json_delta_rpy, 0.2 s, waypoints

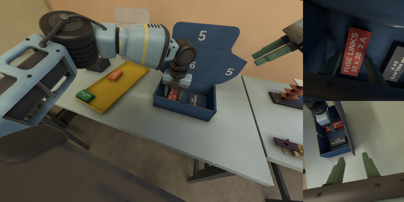R 675 -183 219, 3 57 -82, 100 -6 -1, 40. L 586 64 28, 0 1 -100, 3 -100 -1, 56. Base. Head 22 49. Camera 219 29 394, 61 24 -76, 37 -93 0

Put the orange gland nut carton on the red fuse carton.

{"right": {"position": {"x": -0.4, "y": 0.4, "z": -0.1}, "rotation": {"roll": 0.0, "pitch": 0.0, "yaw": -0.3}}, "left": {"position": {"x": -1.0, "y": 5.5, "z": 72.0}, "rotation": {"roll": 0.0, "pitch": 0.0, "yaw": -0.3}}, "base": {"forward": 0.0, "left": -0.1, "turn_left": 0.0}, "head": {"pan": -0.1, "tilt": 0.0}}
